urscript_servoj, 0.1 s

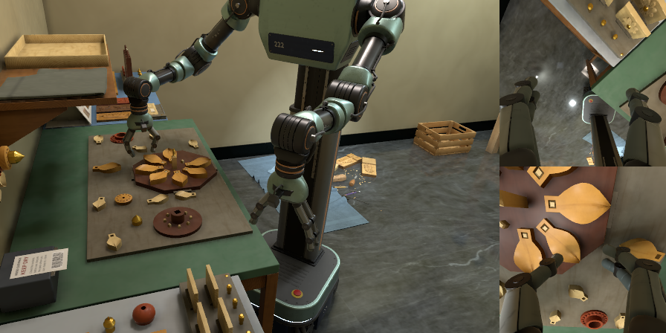R joints -7 44 94 43 -86 35, 389 -467 81, 0 0 -100, 85 -52 0, 58, tips 0 -38 145, 12 37 147, -12 37 146. L joints 51 0 47 0 -98 90, 656 237 191, 0 0 -100, 0 -100 0, 126, tips 0 75 145, 12 -74 147, -12 -74 147. Torso joints 802. Base. Camera 1312 516 720, -77 -44 -47, -52 85 5
servoj([-0.1164, 0.7667, 1.6421, 0.7567, -1.5048, 0.6023]) # right
rq_move(138) # right
set_thumb([0.000, -0.038, 0.145]) # right
set_index([0.012, 0.037, 0.147]) # right
set_middle([-0.012, 0.037, 0.146]) # right
servoj([0.8841, -0.0008, 0.8283, -0.0014, -1.7120, 1.5717]) # left
rq_move(0) # left
set_thumb([0.000, 0.075, 0.145]) # left
set_index([0.012, -0.074, 0.147]) # left
set_middle([-0.012, -0.074, 0.147]) # left
set_torso([0.802])
set_base([0.000, 0.000, 0.0000])

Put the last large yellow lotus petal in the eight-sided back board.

servoj([-0.0297, 0.7397, 1.5267, 0.7376, -1.4999, 0.9746]) # right
rq_move(137) # right
set_middle([-0.012, 0.036, 0.146]) # right
servoj([0.8828, -0.0008, 0.8315, -0.0014, -1.7137, 1.5717]) # left
set_base([0.000, 0.000, -0.0002])
